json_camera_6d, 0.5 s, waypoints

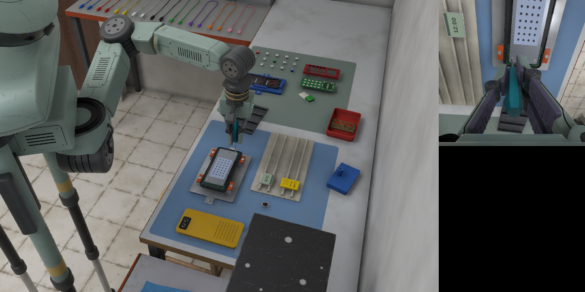R 48 -26 1223, 1 73 69, -97 -17 19, 12. Base. Camera 926, -1 -73 -69
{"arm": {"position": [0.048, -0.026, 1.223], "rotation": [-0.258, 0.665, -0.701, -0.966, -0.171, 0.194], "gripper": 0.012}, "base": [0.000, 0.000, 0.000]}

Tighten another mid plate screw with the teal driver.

{"arm": {"position": [0.048, -0.026, 1.225], "rotation": [0.739, 0.459, -0.493, -0.674, 0.510, -0.535], "gripper": 0.000}, "base": [0.000, 0.000, 0.000]}
